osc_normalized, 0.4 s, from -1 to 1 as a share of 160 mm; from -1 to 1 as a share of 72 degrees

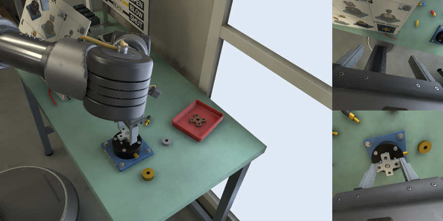R 365 -421 85, 0 0 -100, -4 -100 0, 57. L 315 -33 351, 0 0 -100, 0 -100 0, 110. Camera 53 -922 749, 49 53 -70, 78 -62 7

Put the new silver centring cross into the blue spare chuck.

[-0.004, -0.001, -0.058, 0.000, 0.000, 0.000, 0.15, 0.000, 0.000, 0.000, 0.000, 0.000, 0.000, -1.00]
